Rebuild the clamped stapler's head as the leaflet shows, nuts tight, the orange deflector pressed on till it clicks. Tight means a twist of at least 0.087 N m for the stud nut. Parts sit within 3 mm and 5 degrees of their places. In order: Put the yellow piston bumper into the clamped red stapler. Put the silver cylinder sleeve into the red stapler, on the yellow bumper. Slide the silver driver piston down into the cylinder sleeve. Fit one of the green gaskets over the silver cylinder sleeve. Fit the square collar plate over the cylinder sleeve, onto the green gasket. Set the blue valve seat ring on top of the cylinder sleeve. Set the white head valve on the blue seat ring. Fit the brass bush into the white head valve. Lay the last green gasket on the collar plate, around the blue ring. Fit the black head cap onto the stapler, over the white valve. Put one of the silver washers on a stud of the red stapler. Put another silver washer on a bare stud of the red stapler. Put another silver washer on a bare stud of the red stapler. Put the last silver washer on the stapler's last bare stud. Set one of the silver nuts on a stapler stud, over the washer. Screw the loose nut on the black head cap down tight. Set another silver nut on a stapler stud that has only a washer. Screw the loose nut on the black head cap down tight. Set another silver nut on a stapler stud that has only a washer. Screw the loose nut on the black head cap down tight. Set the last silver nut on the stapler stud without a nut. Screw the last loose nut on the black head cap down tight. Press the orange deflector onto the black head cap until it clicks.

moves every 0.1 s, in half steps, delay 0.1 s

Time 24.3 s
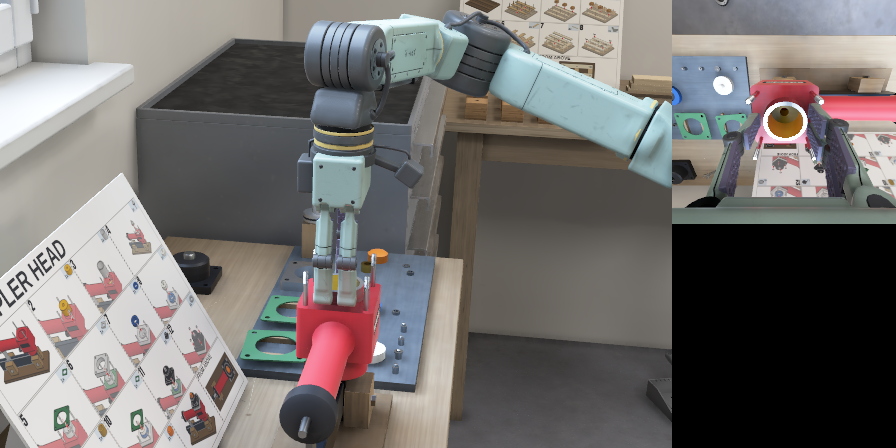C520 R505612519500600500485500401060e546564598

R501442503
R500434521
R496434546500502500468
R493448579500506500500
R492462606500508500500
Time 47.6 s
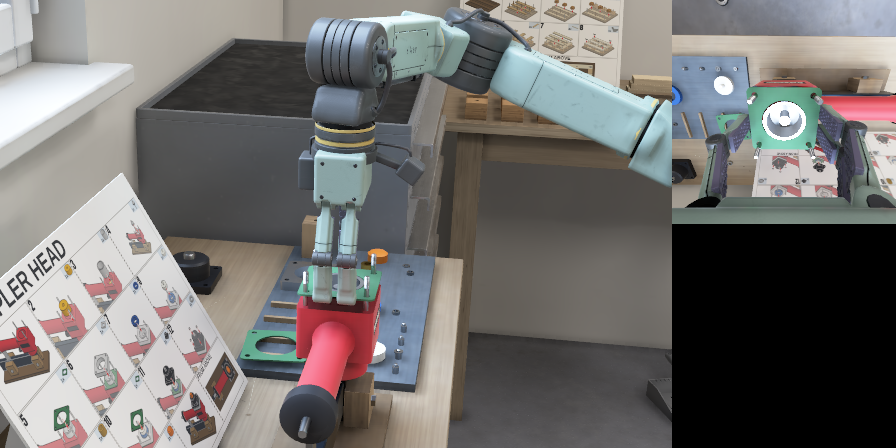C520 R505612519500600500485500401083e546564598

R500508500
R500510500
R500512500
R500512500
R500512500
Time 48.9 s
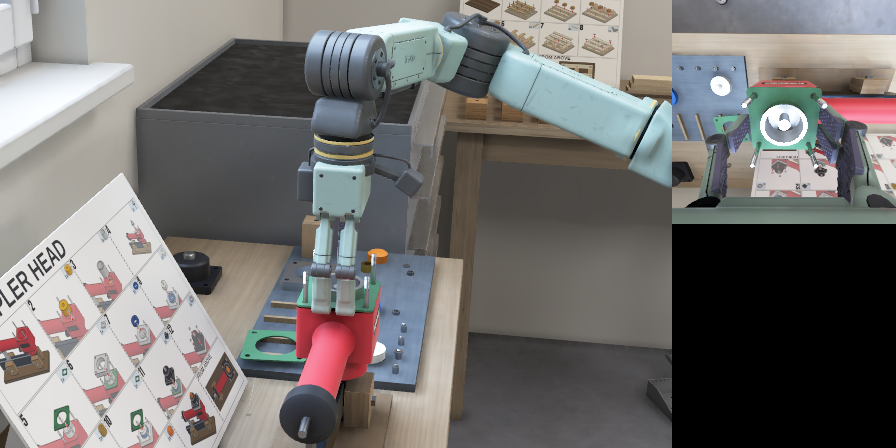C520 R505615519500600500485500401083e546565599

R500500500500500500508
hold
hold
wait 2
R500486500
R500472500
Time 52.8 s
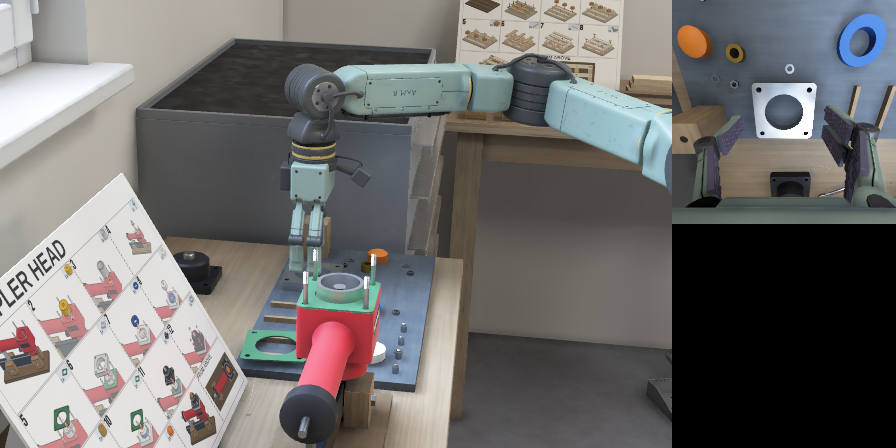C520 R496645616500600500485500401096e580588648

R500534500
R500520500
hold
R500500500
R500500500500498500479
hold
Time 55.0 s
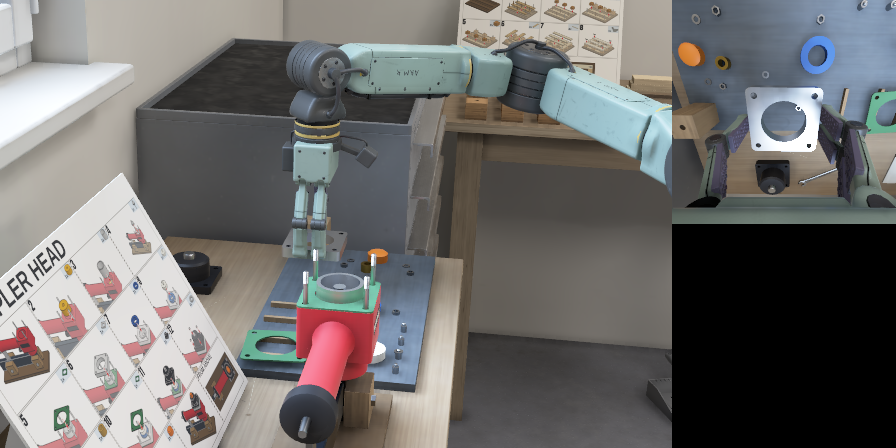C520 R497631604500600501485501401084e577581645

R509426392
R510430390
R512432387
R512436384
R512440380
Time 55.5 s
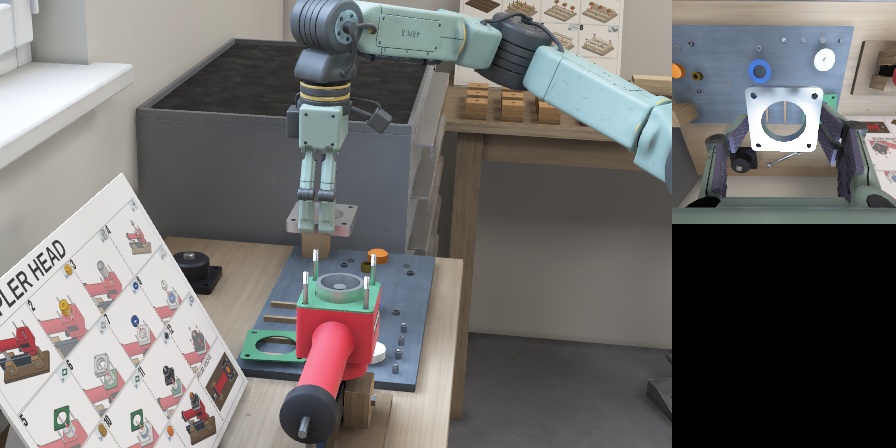C520 R500612576500600501485501401084e567569633

R510444379
R511450381
R511454377e462466418
R513464374e465468413
R513478378e468476412
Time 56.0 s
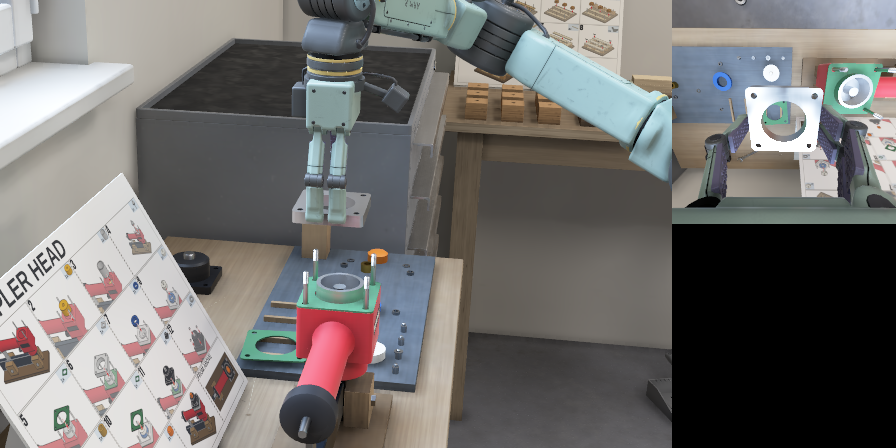C520 R502598544500600501485501401084e555560613

R511500393
R508520414
R504532449
R502530480
R499518497
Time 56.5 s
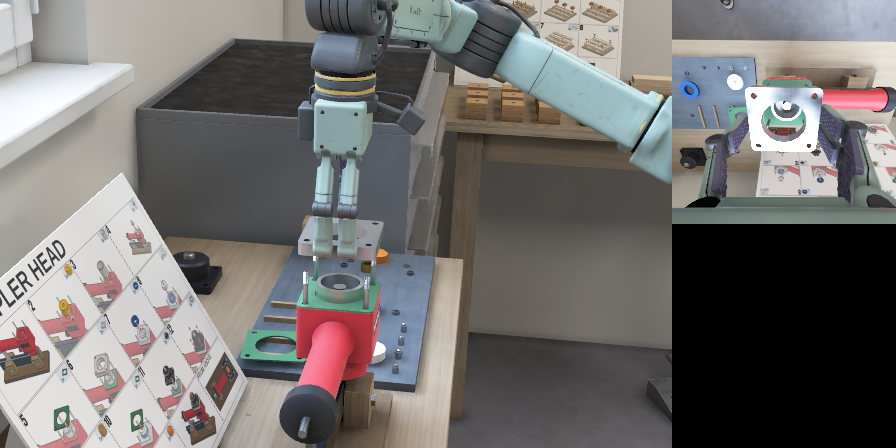C520 R505599519500600501485501401084e548558596

hold
R500500500
hold
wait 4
R500502500
R500504500
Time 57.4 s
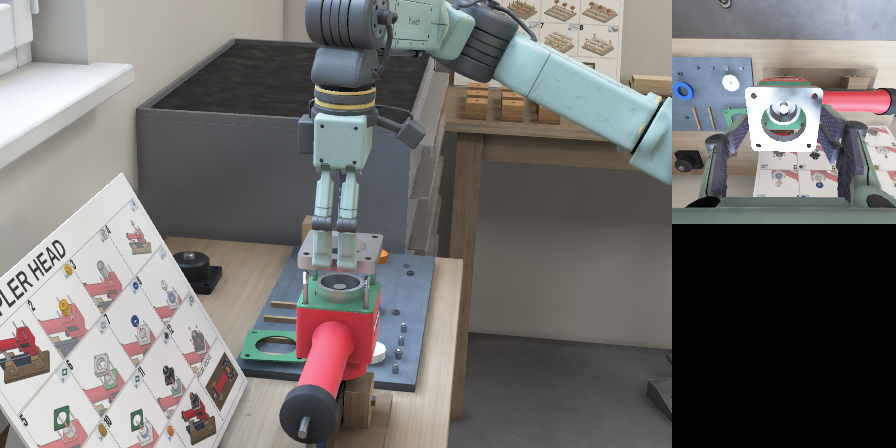C520 R505601519500600500485500401084e547559596

R500508500
R500510500
R500510500
R499510502
R499508502
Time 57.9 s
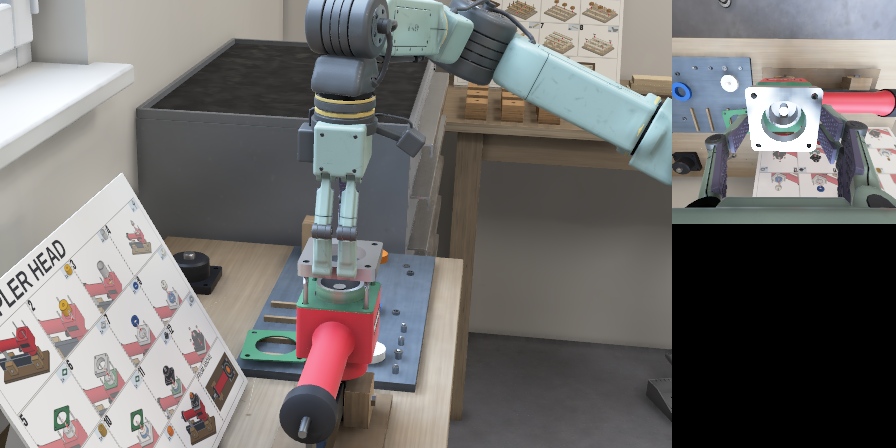C520 R505604519500600500485500401084e547560596

R500508500
R500510500
R500510500
R500510500
R502510501
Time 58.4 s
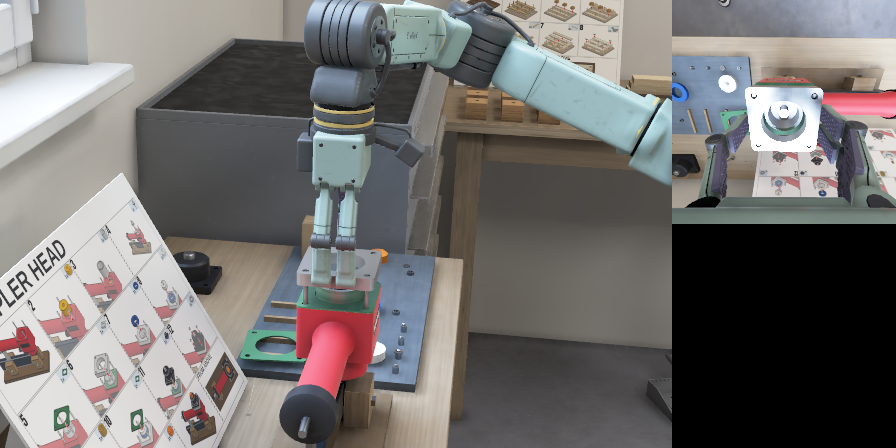C520 R505607519500600500485500401084e547561597

R502510501
R500508500
R500508500
R501508498
R500510500
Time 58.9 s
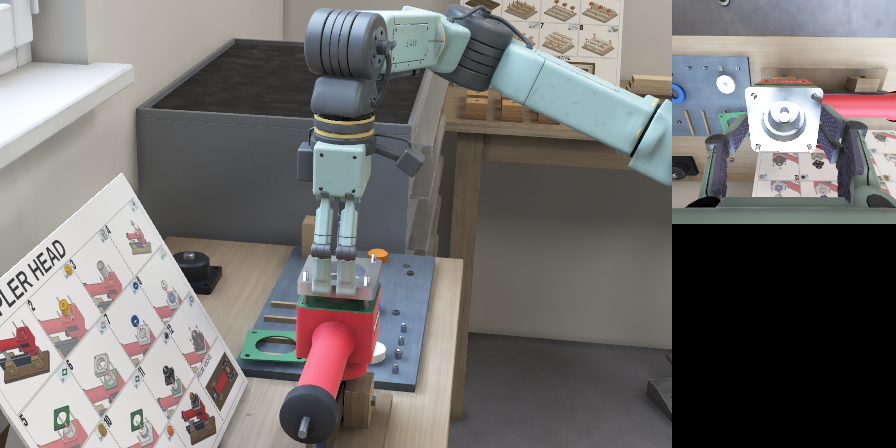C520 R505609519500600500485500401084e547563598

R500510500
R500510500
R500508500
R500508500
R500508500
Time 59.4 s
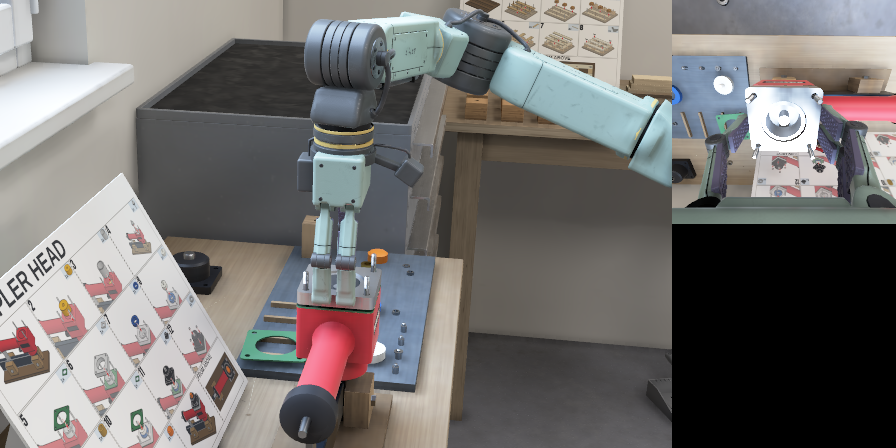C520 R505612519500600500485500401084e546564598

hold
R500500500
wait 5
R500500500500500500510
R500500500500500500507
hold
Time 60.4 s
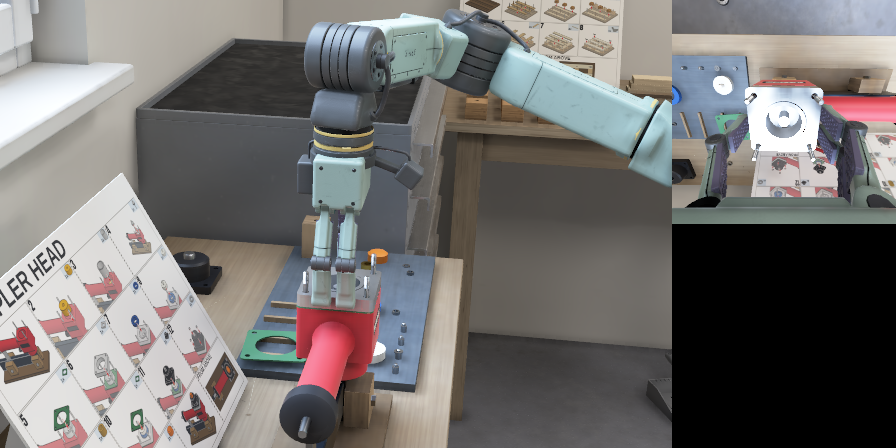C520 R505613519500600500485500401085e546564598

hold
hold
hold
R500488500
R500472500
R501452503
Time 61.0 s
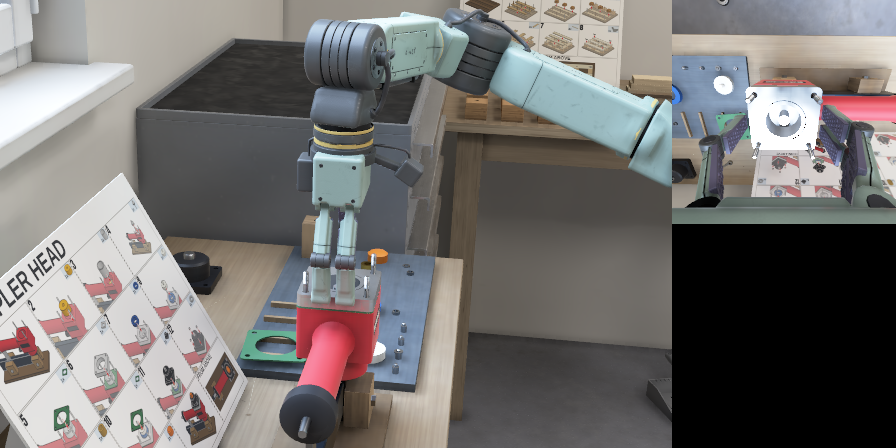C520 R505611519500600500485500401091e546564598

R502442508
R504450530
R507470560500500500473
R510494594
R513516614
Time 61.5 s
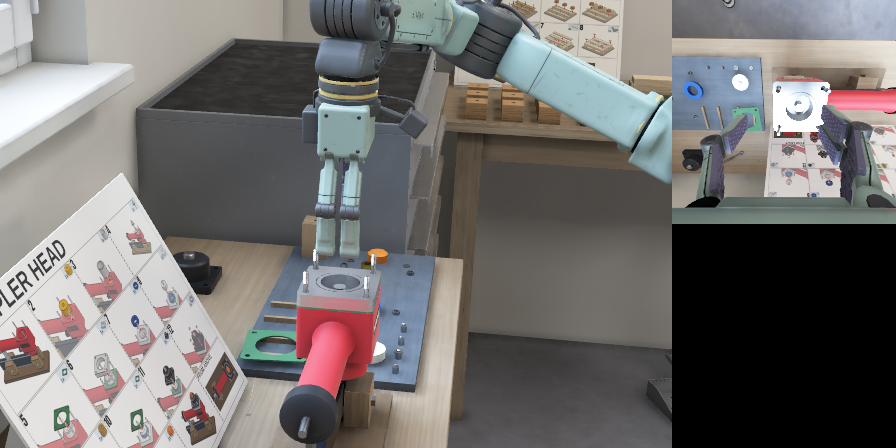C520 R506600528500600500486500401087e550559602

R513532621
R514542619
R515552617
R514560616
R512566611
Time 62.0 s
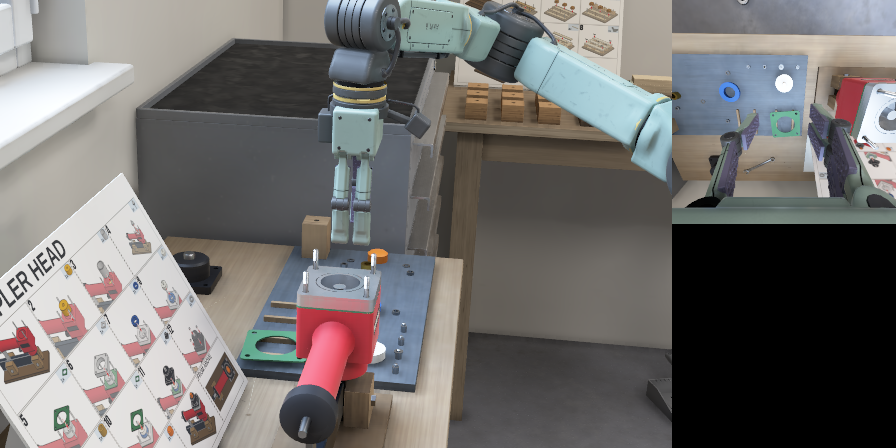C520 R510610559500600500486500401064e562566627

R513572609
R513580602
R511588592500502500500e560546556
R509590572
R506580550
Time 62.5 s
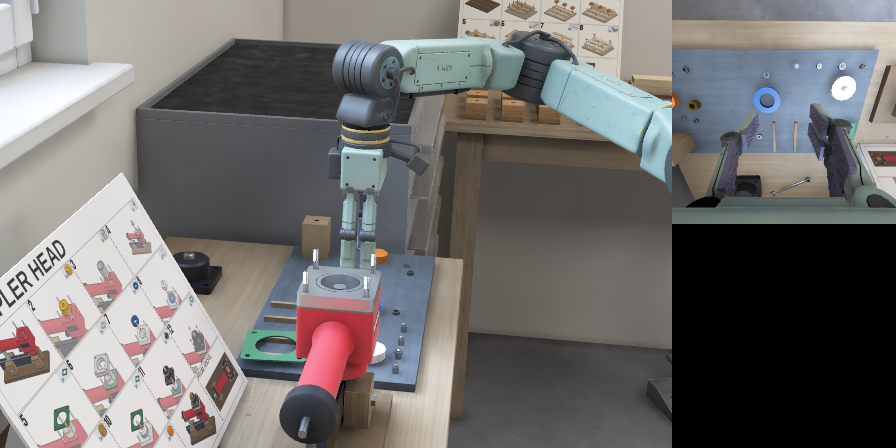C520 R513631585500600500485500401064e578578645

R505564528
R502542513
R501518503
hold
hold
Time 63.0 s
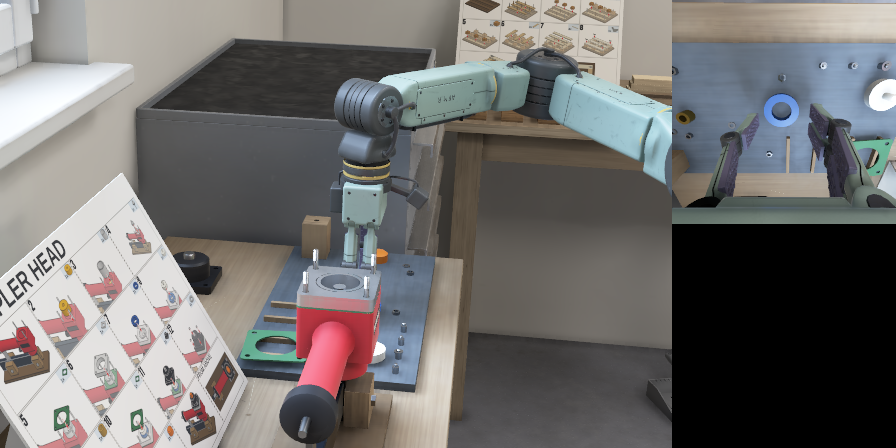C520 R514643590500600500485500401064e583585649

hold
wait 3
R501514503
R501528505
R502534504
R502530501
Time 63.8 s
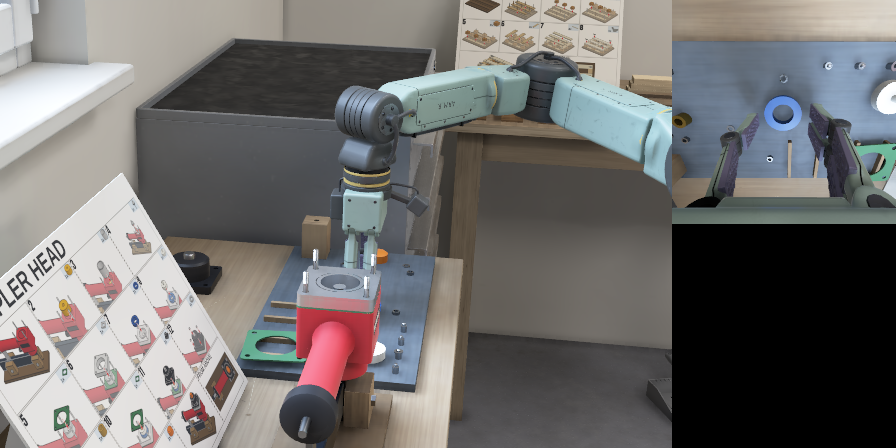C520 R514646591500600500485500401064e583587649

R502518501
hold
hold
R500500500500500500480
hold
hold
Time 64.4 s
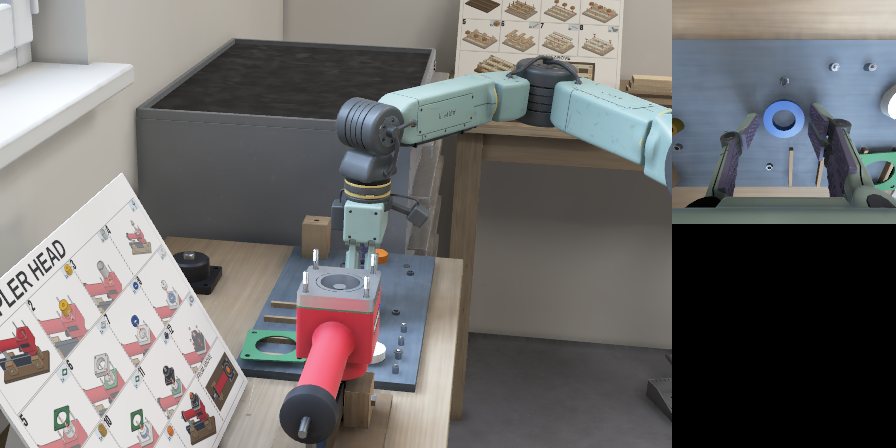C520 R515650591500600500485500401064e584589649

hold
hold
hold
hold
hold
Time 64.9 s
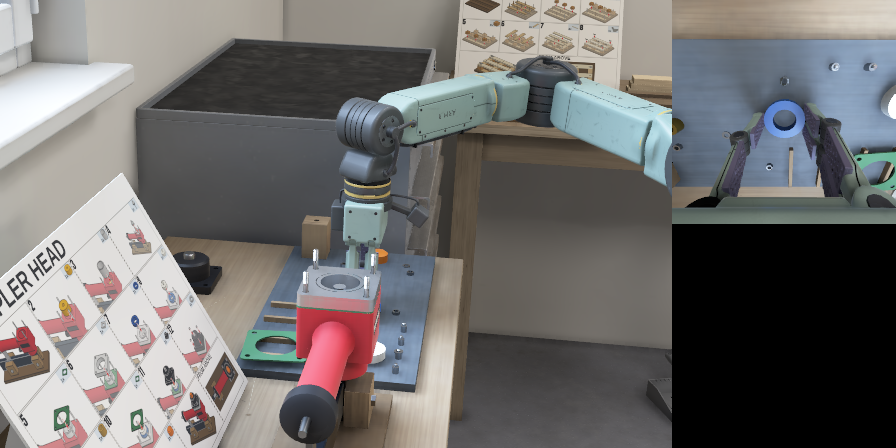C520 R515650591500600500485500401050e583589649

R500500500500500500490
hold
hold
hold
hold
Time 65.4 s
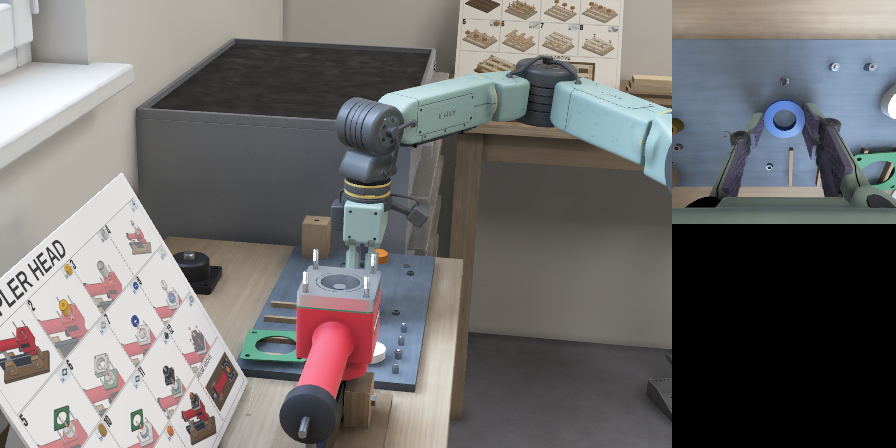C520 R515650591500600500485500401049e583589649

R500488500
R499472497
R498450483
R495432465
R492416442
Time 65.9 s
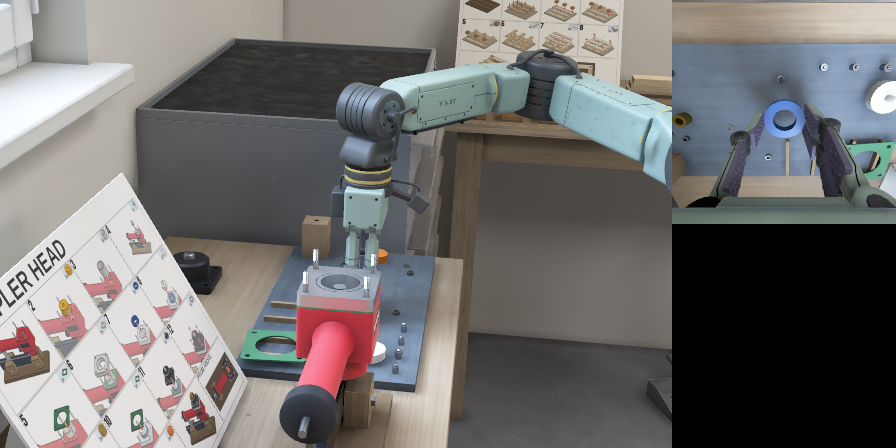C520 R514642589500600500485500401049e583586649

R490410422
R489412411
R487416402
R486422400
R487426398
